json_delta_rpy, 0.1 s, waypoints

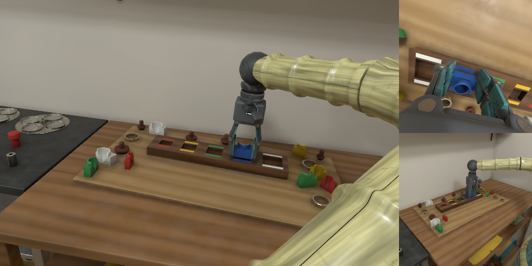R 768 -337 81, 0 1 -100, 4 100 1, 52. Base. Camera 15 -314 461, 90 13 -42, 18 -98 7

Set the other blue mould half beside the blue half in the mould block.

{"arm": {"position": {"x": 5.0, "y": -0.6, "z": -4.4}, "grip": 0.41}, "base": {"forward": 0.3, "left": 0.0, "turn_left": 0.0}}
